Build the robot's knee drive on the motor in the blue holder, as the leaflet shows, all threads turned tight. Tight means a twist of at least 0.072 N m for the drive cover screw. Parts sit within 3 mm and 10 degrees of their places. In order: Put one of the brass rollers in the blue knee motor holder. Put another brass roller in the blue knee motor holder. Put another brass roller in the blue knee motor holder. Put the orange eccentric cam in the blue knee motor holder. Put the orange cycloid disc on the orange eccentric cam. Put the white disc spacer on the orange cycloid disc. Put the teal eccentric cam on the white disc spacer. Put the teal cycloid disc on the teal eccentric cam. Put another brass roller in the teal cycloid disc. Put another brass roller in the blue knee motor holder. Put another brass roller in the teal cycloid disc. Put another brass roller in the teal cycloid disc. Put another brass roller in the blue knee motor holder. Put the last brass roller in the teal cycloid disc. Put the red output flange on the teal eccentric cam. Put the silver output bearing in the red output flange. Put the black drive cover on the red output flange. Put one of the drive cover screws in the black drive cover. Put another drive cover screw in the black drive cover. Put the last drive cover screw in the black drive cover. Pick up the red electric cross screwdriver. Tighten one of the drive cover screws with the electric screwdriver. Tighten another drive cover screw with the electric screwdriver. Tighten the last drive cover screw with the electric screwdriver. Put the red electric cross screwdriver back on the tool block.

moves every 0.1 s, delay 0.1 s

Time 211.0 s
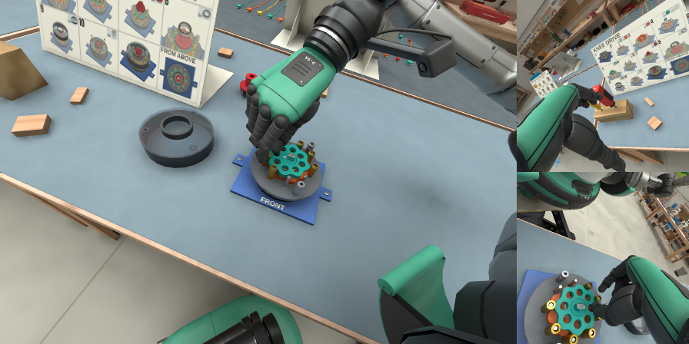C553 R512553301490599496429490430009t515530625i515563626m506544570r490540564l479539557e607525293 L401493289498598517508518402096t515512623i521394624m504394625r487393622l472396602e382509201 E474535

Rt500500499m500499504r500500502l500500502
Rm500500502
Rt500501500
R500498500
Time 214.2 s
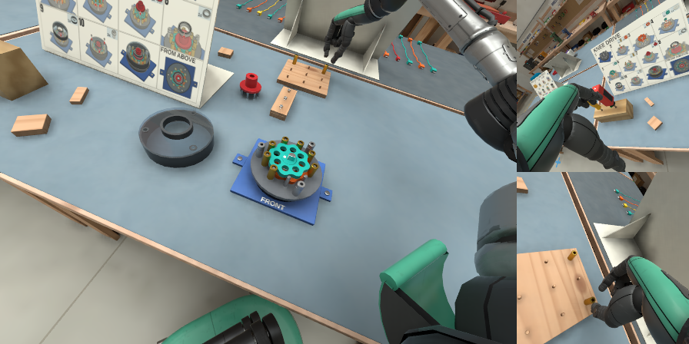C553 R564555406500600500463500593011t515528624i515565625m507544574r490540566l478539559e593522305 L401492289498598517508518402096t515512623i521394624m504394625r487393622l472396602e382509201 E474535

R501512500
R500516499
R500511499
hold
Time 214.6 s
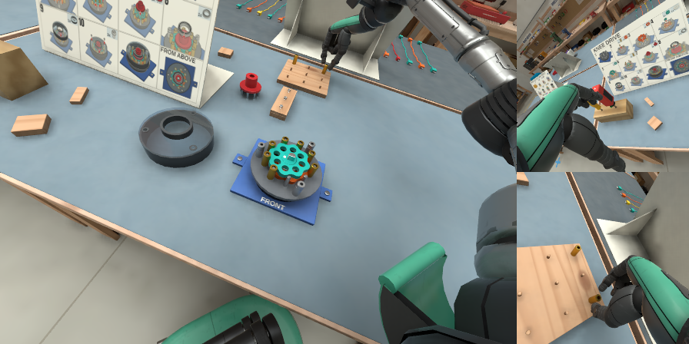C553 R564560406500600500463500593011t515528624i515565625m507544574r490540566l478539559e594524304 L401492289498598517508517402096t515512623i521394624m504394625r487393622l472396602e382509201 E474535

hold
Rt500503500i500497500
R500500500t500505500i500495500
Rt500505500i500495500
Rt500504500i501494500
Rt500504500i501494500
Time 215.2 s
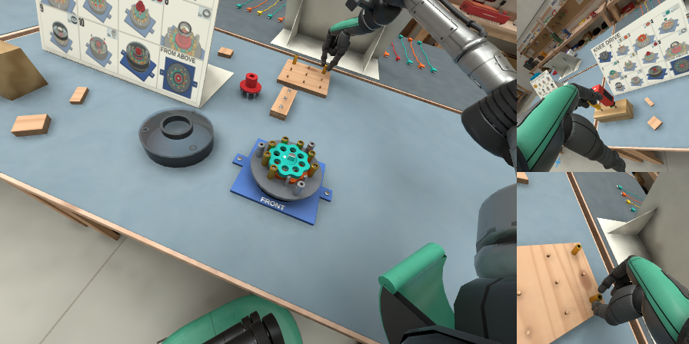C553 R564560406500600500463500593003t515533624i516560626m507544574r490540566l478539559e594524304 L401492289498598517508518402096t515512623i521394624m504394625r487393622l472396602e382509201 E474535

Rt500504500i501494500
Rt500502499i500497499
Rt501506498i501494497m500500498r500500498l500500499
Rt501508497i501493497m500500497r500500497l501500497
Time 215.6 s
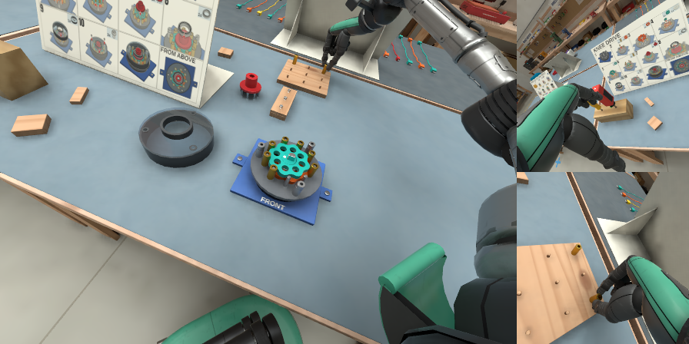C553 R564560406500600500463500593002t515534625i516557626m507544574r490540566l478539559e594524304 L401492289498598517508518402096t515512623i521394624m504394625r487393622l472396602e382509201 E474535

Rt501509498i501492498m500500497
Rm500500497r500500497l501501497
Rm500500497r500500497l501501497
Ri501492497m500500497
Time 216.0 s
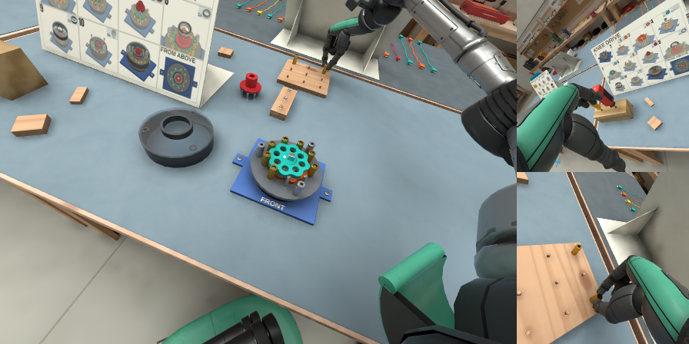C553 R564560406500600500463500593000t515535624i516557626m507544570r490540562l479539556e594524304 L401492289498598517508518402096t515512623i521394624m504394625r487393622l472396602e382509201 E474535

R500498500m500500497r500500497l500500498
R500489500
R499479496500499500500m500500497r500501497l500501498
R493478480500492500500
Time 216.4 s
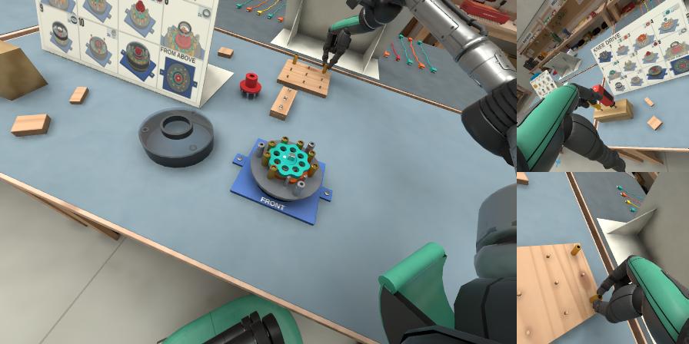C553 R564557406500600500463500593000t515535624i516556625m507544567r490540559l479540553e594522304 L401492289498598517508517402096t515512623i521394624m504394625r487393622l472396602e382509201 E474535

R486480462500484500500
R482480450500479501500m500501498r499501499l500501499
R479479444500476501500
R478480441499475501500
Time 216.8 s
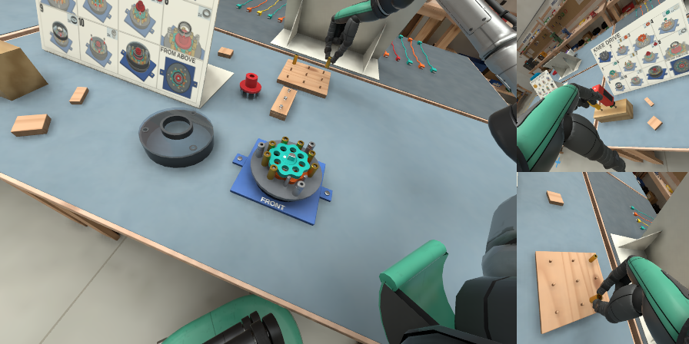C553 R557548390500600501441499581001t515535624i516556625m507545564r490542557l479541552e605523295 L401492289498598517508517402096t515512623i521394624m504394625r487393622l472396602e382509201 E474535

R478482441499474501500
R478488440499474501500
R477495439498473501500
R476499438498473501500
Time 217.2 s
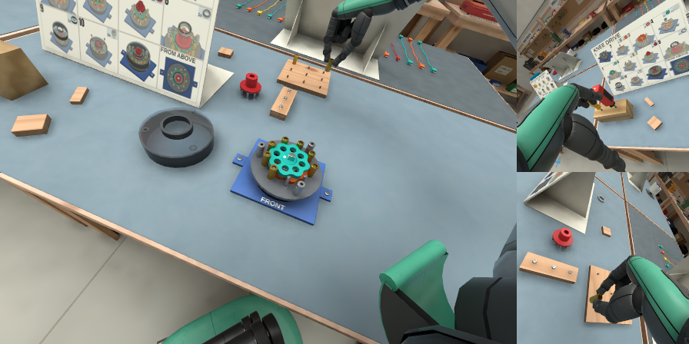C553 R547542364499600501416499554001t515535624i516556625m507545564r490542557l478542552e612524286 L401492289498598517508517402096t515512623i521394624m504394625r487393622l472396602e382509201 E474535

R476499438498473501500
R477500438498473501500
R477500439498473501500
R476501439498473501500
